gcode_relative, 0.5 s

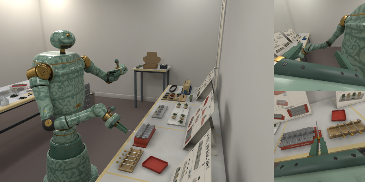R 603 -173 894, 85 0 -53, 0 -100 0, 8. L 361 107 1157, -10 -99 -7, -96 11 -25, 110. Base. Camera 1032 -1188 1469, -32 90 -28, 94 33 -1

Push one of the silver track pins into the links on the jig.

T1 G91 G1 X-42.1 Y113.4 Z-1.3 A-0.2 B-0.1 C0.0 S0.3
